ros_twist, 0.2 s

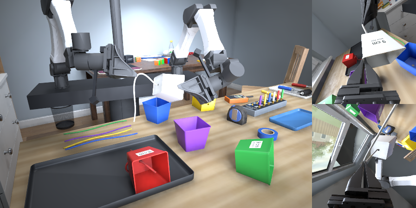R 474 -22 224, 38 92 -1, -85 35 -41, 2. L 495 135 176, 19 -95 -24, -90 -7 -44, 1. Camera 1145 -143 364, -90 26 -34, 29 96 -3

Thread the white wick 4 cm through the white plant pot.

right_twist: {linear: {x: -0.018, y: 0.020, z: 0.006}, angular: {x: 0.02, y: -0.06, z: 0.03}}
right_gripper: {position: 0.000}
left_twist: {linear: {x: 0.000, y: 0.000, z: 0.000}, angular: {x: 0.00, y: 0.00, z: 0.00}}
left_gripper: {position: 0.000}
